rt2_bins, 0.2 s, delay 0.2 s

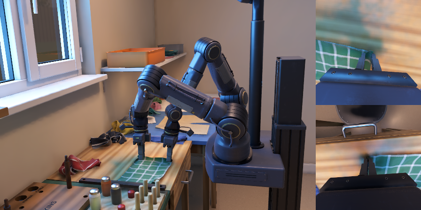R 346 39 779, 12 0 -99, 0 100 0, 3. L 482 32 778, 0 5 -100, 4 -100 -5, 18. Base. Camera 41 1355 1353, 25 -94 -23, -97 -25 -4

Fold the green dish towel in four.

0 128 128 128 128 128 128 242 128 124 128 129 128 128 213 128 128 128
